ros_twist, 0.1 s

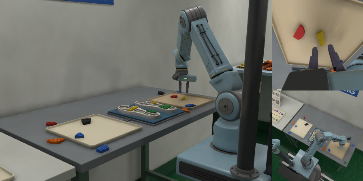R 470 -277 56, -1 0 -100, -92 -40 0, 26. Base. Camera -365 1087 382, 63 -75 -20, -76 -65 0

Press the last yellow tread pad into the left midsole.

twist: {linear: {x: 0.002, y: -0.015, z: -0.037}, angular: {x: 0.01, y: 0.01, z: 0.04}}
gripper: {position: 0.026}
cmd_vel: {linear: {x: 0.000, y: 0.000}, angular: {z: 0.00}}
